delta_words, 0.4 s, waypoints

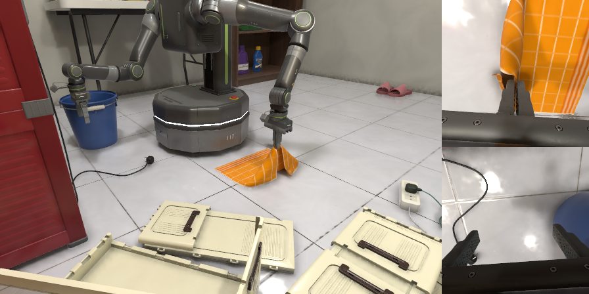R -631 404 1206, 0 100 0, -61 0 79, 110. L 228 484 1055, 3 100 4, -59 -2 81, 3. Camera 634, 0 42 91, 100 1 0

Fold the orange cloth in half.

R right 0 L left 48 down 5 away 64 tipaway 1 tipleft 2 close 2
